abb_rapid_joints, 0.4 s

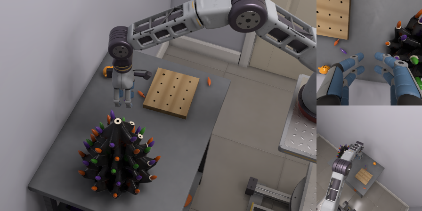R joints -22 49 70 4 64 -85, 918 270 159, -6 4 -100, -26 97 5, 24, tips 18 -20 147, 18 20 147, -18 20 146, -18 -20 146. Torso joints 385. Camera 486 1271 1545, 18 -58 -79, -93 -35 4
MoveAbsJ [-22.1,48.5,70.3,3.7,63.6,-84.5], vmax, fine, tool0;
g_MoveTo 24.4;
Set_thumb [18.4,-19.9,146.9];
Set_index [18.4,20.4,146.7];
Set_middle [-18.4,19.7,146.4];
Set_ring [-18.4,-19.8,146.4];
Set_torso [385.4];

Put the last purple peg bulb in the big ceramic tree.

MoveAbsJ [-19.6,49.2,72.3,4.4,59.8,-51.9], vmax, fine, tool0;
Set_thumb [18.4,-20.3,147.0];
Set_middle [-18.4,20.1,146.4];
Set_ring [-18.4,-20.4,146.4];
